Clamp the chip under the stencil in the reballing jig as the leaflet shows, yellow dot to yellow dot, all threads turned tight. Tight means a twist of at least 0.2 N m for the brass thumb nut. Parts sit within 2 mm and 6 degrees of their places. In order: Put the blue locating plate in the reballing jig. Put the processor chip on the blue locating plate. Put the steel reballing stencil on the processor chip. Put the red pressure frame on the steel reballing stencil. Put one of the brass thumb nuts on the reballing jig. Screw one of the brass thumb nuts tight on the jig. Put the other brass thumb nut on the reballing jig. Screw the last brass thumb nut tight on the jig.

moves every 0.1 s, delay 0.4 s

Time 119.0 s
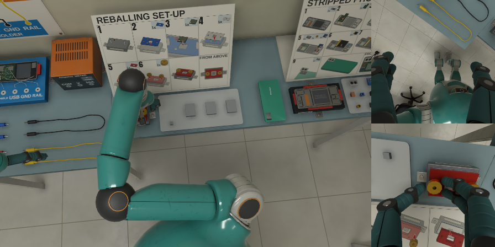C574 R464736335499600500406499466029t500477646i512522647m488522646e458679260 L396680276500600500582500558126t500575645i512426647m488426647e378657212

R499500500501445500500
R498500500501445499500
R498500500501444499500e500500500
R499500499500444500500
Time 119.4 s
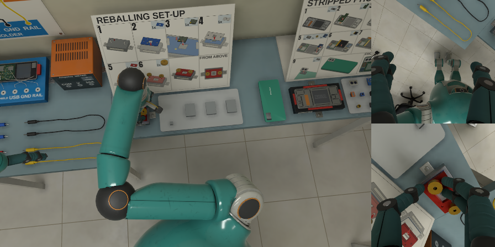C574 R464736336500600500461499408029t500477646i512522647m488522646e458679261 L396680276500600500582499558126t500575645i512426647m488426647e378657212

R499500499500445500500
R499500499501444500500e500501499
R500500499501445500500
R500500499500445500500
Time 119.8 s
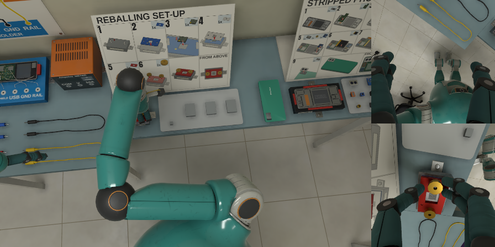C574 R463736336500600500540500409029t500477646i512522647m488522646e458679261 L396680276500600500582499558126t500575645i512426647m488426647e378657212

R500499499501445500500e501497499
R500500499501445499500
R501500498501445499500e500501498
R501500499500445500500
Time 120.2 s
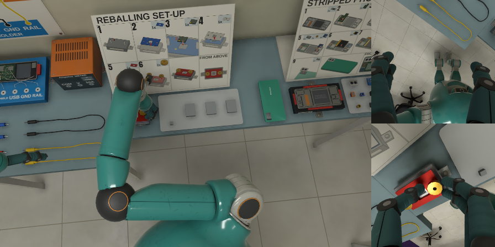C574 R463736335500600500594500467029t500477646i512522647m488522646e458679260 L396680276500600500582500558126t500575645i512426647m488426647e378657212

R501500499500445500500
R501500499501449500500
R501500500501468500500
R500500500500488500500
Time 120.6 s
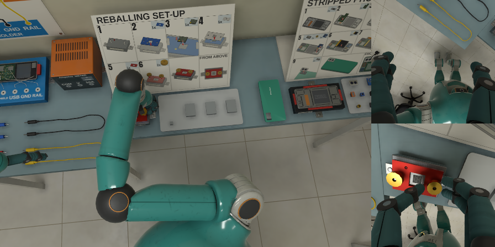C574 R463736334500600500589500546029t500477646i512522647m488522646e458678260 L396680276500600500582499558126t500575645i512426647m488426647e378657212

hold
hold
R500500500500501500500t500505500i500495500m500496500
R500500500500502500500t500506500i500494500m500495500
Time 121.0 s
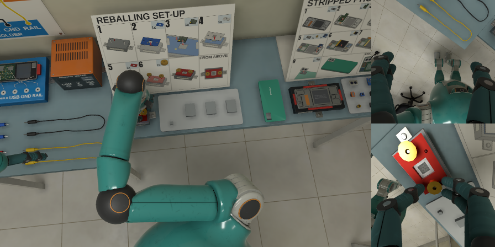C574 R464736334500600500540500592029t500477646i512522647m488522646e459676259 L396680276500600500582499558126t500575645i512426647m488426647e378657212

R500500500500503500500t500506500
R500500500500506500500t500506500i500494500m500495500
R500500500500524500500t500501500i500497500m500500499e499502501
R499501501499543500500t500509496i500493497m500493498
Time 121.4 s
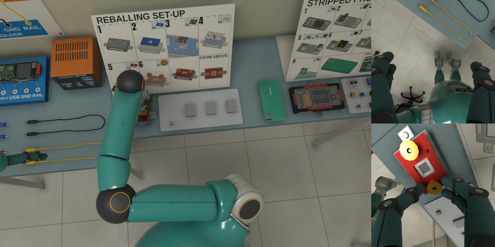C574 R463736334500600500539500592025t500479646i512520647m488520646e459676259 L396680276500600500582500558126t500575645i512426647m488426647e378657212

R499501501499553500500t500518491i500487494m500487495
R499500501499555500500t500519491i500487494m500486495e498506501
R500500501500555500500e500500500
R500500501500555501500t500519491i500486494m500485494
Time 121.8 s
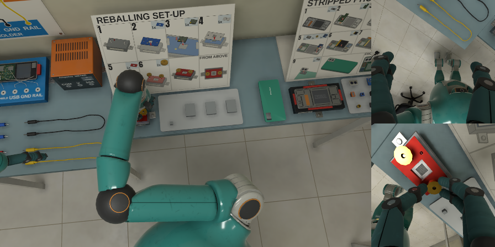C574 R463736334500600500560500580018t500482646i512516647m488518646e459677259 L396680276500600500582499558126t500575645i512426647m488426647e378657212

R500499501500555501500t500521489i500484493m500484493e499503501
R500500501499555500500t500522489i500483493m500483493e500500501
R500499501499556500500e500500502
R501499501500555500500e500500501
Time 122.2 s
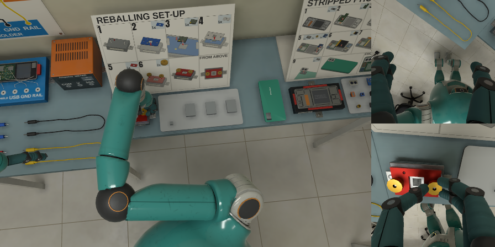C574 R463736335500600500599500511015t500484645i512515646m488516646e458679260 L396680276500600500582499558126t500575645i512426647m488426647e378657212

R501499501500555500500
R501499501500556501500e500500501
R501500501500556501500e501497500
R501499500500556500500
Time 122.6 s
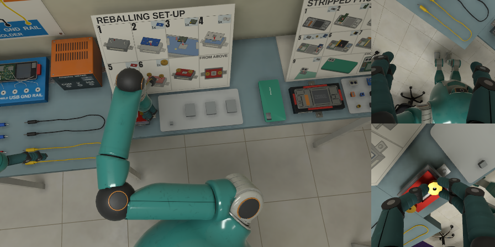C574 R463736335500600500576500435014t500485645i512515646m488516646e458680261 L396680277500600500582500558126t500575645i512426647m488426647e378657212

R501499500499555500500e500500501
R501500500499555501500e501497502
R501499500500555501500e501497500
R500499500500556500500e500500499
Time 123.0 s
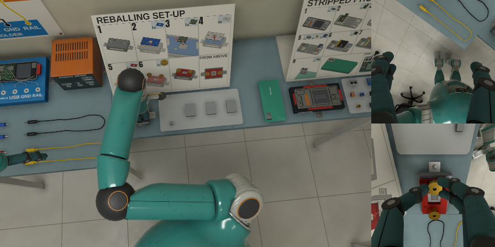C574 R464736335500600500505500400014t500485645i512515646m488516646e458680261 L396680276500600500582500558126t500575645i512426647m488426647e378657212

R500500500500556500500e500500498
R500499500500556500500e501497499
R500499500499555500500e501497500
R500499500499555501500e501497500
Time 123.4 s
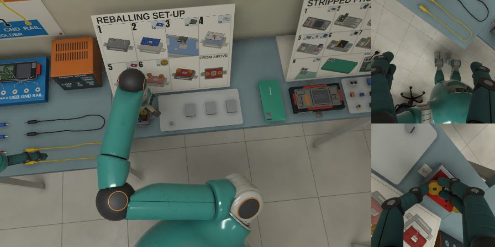C574 R464736335499600500431500428014t500485645i512515646m488516646e458680261 L396680276500600500582500558126t500575645i512426647m488426647e378657212

R500499500500555501500e501498499
R500499500500556500500e501497499
R499499500500556500500e500500499
R499500500499556500500e500499500
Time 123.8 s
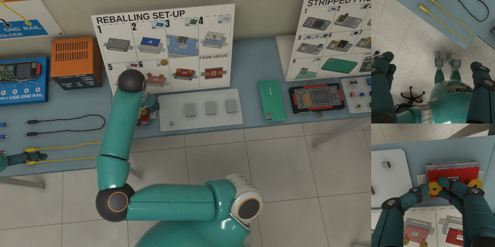C574 R464736335500600499400500501014t500485645i512515646m488516646e458680260 L396680276500600500582499558126t500575645i512426647m488426647e378657212

R499499500499555500500e501497500
R500499501500551500500e501498500
R500499501500532500500
R500499500500512500500
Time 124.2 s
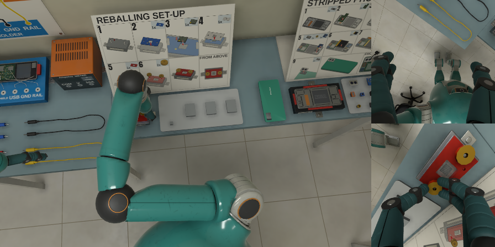C574 R464736334500600500433500575014t500485645i512515646m488516646e458679259 L396680276500600500582499558126t500575645i512426647m488426647e378657212

hold
hold
R501499501500499500500t500517492i500487495m500487495
R501499501500498500500t500506498i500496499m500496499
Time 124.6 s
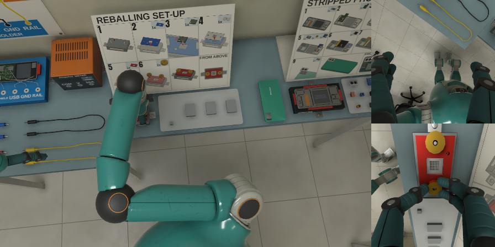C574 R464736334500600500486500599014t500485645i512515646m488516646e458679259 L396680276500600500582499558126t500575645i512426647m488426647e378657212

R501499500500497500500t500499500i500501500m500501500
R501500500500494500500t500498500i500502500m500502500
R501500500500476500500t500498500i500503500m500503500
R501500501501456500500t500497500i500504500m500504500
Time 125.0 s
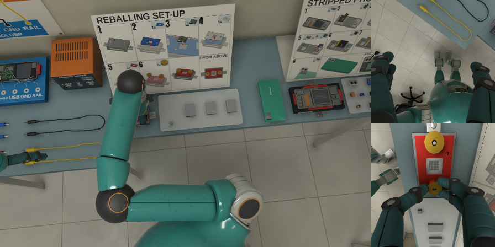C574 R464736334500600500486500599014t500484645i512515646m488516646e458679259 L396680276500600500582499558126t500575645i512426647m488426647e378657212

R501500501501447500500t500495500i500505500m500505500e500500500
R501500501501446499500t500495500m500503501
R501500501500445499500t500497500e499502501
R500500501500444500500
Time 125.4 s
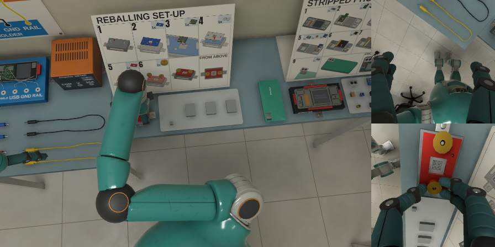C574 R464736334500600500461500592021t500481645i512518647m488519646e458679260 L396680276500600500582500558126t500575645i512426647m488426647e378657212

R500501501500445500500e499502500
R500500501501445500500
R500500501501445500500e499503501
R500500501501445500500
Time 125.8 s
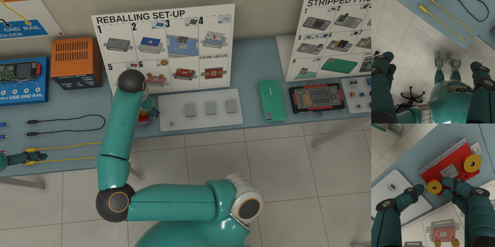C574 R464736335500600500406500535030t500476645i512522647m488523647e458679260 L396680276500600500582499558126t500575645i512426647m488426647e378657212

R499500501501445499500e499503501
R499500501500445499500
R499500500500444499500
R499500500501445500500e499503500
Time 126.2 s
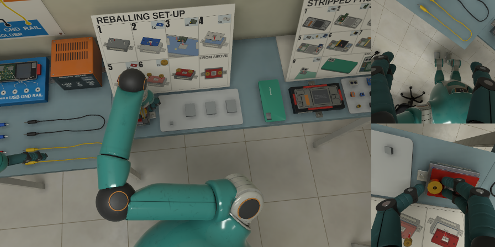C574 R464736335499600500410499456030t500476645i512523647m488523647e458679260 L396680276500600500582500558126t500575645i512426647m488426647e378657212

R499500500501445500500
R498500500500445500500
R498499500500445500500e500500500
R499500499501445500500
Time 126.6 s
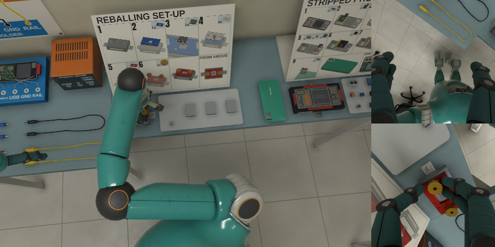C574 R464736335500600500471500404030t500476645i512523647m488523647e458679261 L396680276500600500582499558126t500575645i512426647m488426647e378657212

R499501499501445500500
R499500499501444500500e500500499
R499500499501444500500
R500500499501444499500
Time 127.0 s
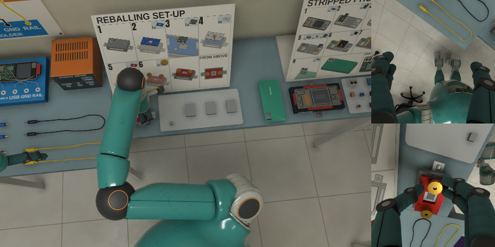C574 R463736335500600500549500413030t500476645i512523647m488523647e458679261 L396680276500600500582500558126t500575645i512426647m488426647e378657212

R500500499501445499500
R500500499500446500500e500500499
R501500499500445500500
R501500499501445500500
